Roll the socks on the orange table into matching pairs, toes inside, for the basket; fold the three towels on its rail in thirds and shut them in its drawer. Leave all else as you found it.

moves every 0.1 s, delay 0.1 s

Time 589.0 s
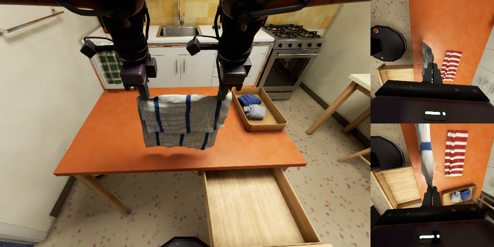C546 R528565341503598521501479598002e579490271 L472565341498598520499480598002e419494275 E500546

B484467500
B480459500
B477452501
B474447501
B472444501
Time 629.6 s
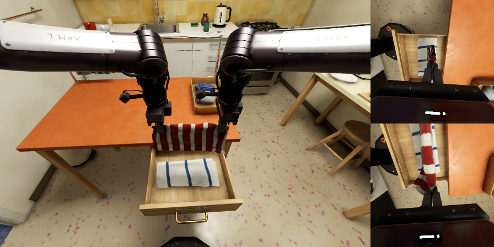C546 R534600340500600499499501600003e588513291 L479601340500600500500500600004e422512294 E500546

hold
hold
hold
hold
hold
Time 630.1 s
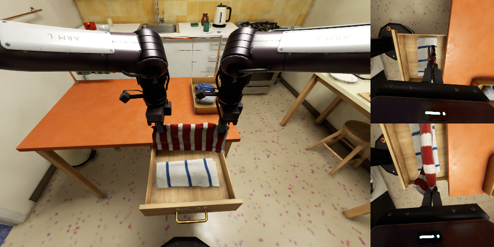C546 R534600340500600499499501600003e588513291 L479601340500600500500500600004e422512294 E500546

hold
hold
hold
hold
hold
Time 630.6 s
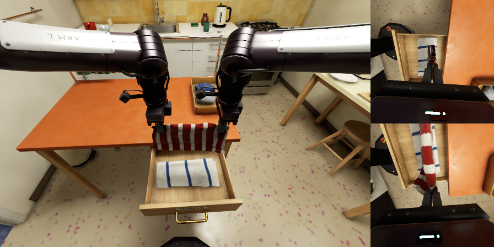C546 R534600340500600499499501600003e588513291 L479601340500600500500500600004e422512294 E500546

R498505491 L498505490
R497511484500499500500 L497511482500499500500
R496514481 L496514479
R496515482 L496515479500499500500
R497517483500499500500 L497517480500499500500
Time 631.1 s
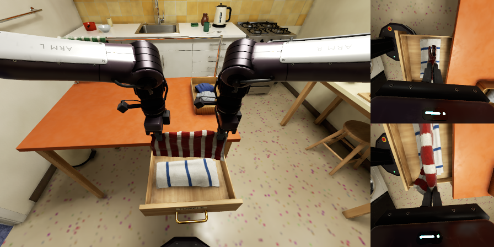C546 R532606334500600500498500600003e590515291 L477606333500600500500500600004e418514294 E500546

R498519483 L498518482500498500500
R498520484 L498519483
R498520484500499500500 L498520483500499500500
R499520484e500507504 L498520483e497508503
R499521484e500507504 L499521483500499499500e498508503
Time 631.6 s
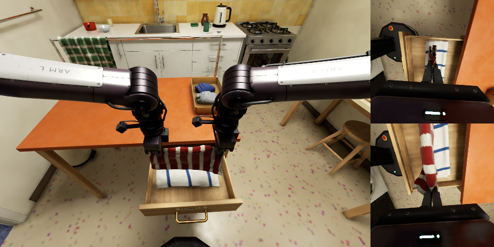C546 R531617325500600499497501600003e592520293 L476617324500600500497500600004e414519295 E500546

R500524484 L499524483
R501527483 L500526483
R501528484 L501528484
R501529485 L501530485
R501528487 L500528487
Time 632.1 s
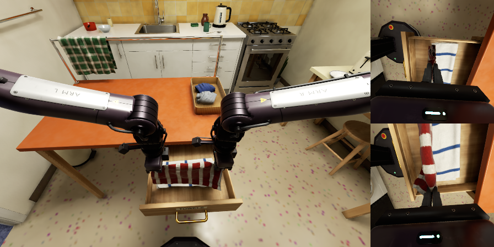C546 R531631317500600499497501600003e593526295 L476631315500600500497500600004e413525298 E500546

R500525491e495512507 L500525491e507512508
R500520496 L499520496
R500517500 L500516500
R500514503 L500515503
R500514506501499500500 L499514506
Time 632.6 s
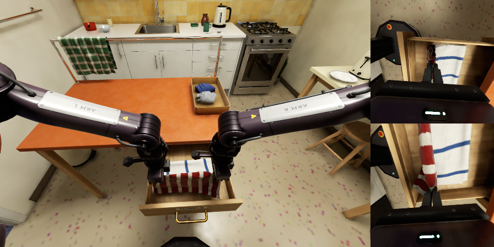C546 R531644315500600499497501600003e591533299 L477644313501600500497500600004e415532301 E500546

R500516510503499500500 L499516510502500501500
R499518513504500500500e496516506 L499518513505500501500e504517505
R499519517505500500500e498522505 L500520517505500500500e500523505
R499520520505500500500e499525505 L499520520505499500500
R499519521505500500500e501523503 L499518520505499500500
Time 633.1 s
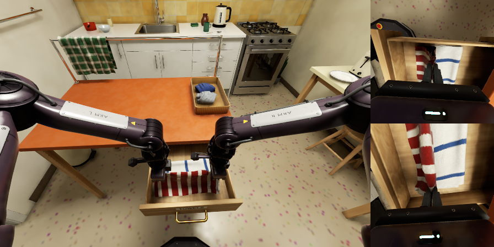C546 R531654322500600505496495600003e590540302 L476654320500600505497495600004e417541304 E500546

R500517519505500500500e498519503 L499516519505500500500e503517503
R500514516504500500500e496512503 L499514517505500500500e498520501
R499512514504500500500e494507503 L499513514504500500500e500515501
R499511513504500500500 L499511513504500500500
R500510512504500500500 L500510512504500500500
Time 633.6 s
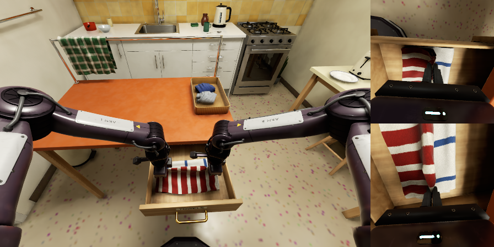C546 R531663332500599513496487599003e588549303 L476663330499599513496487599004e418549305 E500546

R500509511504500501500 L500509511504500500500
R500508510503500501500 L499508510504500500500
R499506510503500500500 L499506510504500500500
R500505509504500500500 L499505508503500500500
L499503505
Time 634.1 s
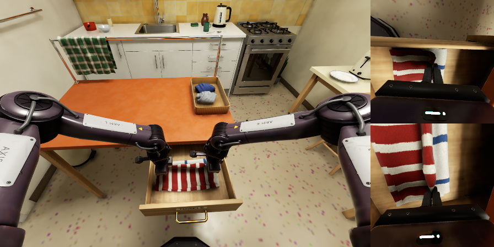C546 R530667339499598519496481598003e586553304 L476667337499598520497480598004e420552306 E500546

R500500500 L500500501
hold
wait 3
L500499500
R500500500 L501500501
R500500501 L502500501
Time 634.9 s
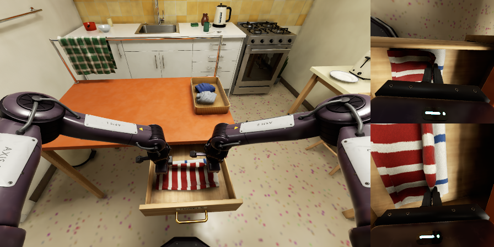C546 R531668339499598520496480598003e586553304 L476668338499598520497480598004e420553306 E500546

L501499500501500500500
R500499499
hold
hold
hold
